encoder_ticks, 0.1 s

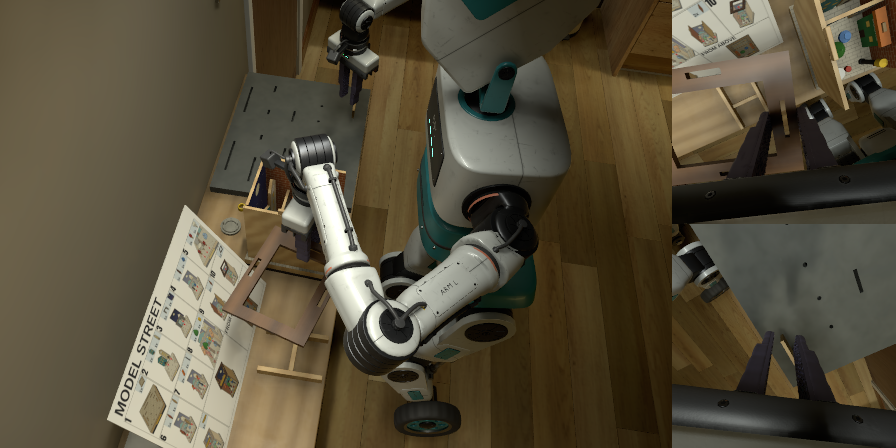R joints 120 92 -123 135 85 -91 -4, 290 -377 105, -1 -7 -100, 73 -68 4, 26. L joints 109 47 -89 119 108 -97 49, 370 177 235, 0 0 -100, -39 -92 0, 33. Torso joints 357. Base. Camera 360 806 1207, -3 -57 -82, -100 -3 6
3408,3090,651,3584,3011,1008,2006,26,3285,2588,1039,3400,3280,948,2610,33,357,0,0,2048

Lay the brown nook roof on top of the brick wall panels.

3392,3145,655,3568,2988,1009,1841,25,3288,2553,1063,3392,3299,935,2541,24,357,0,0,2048
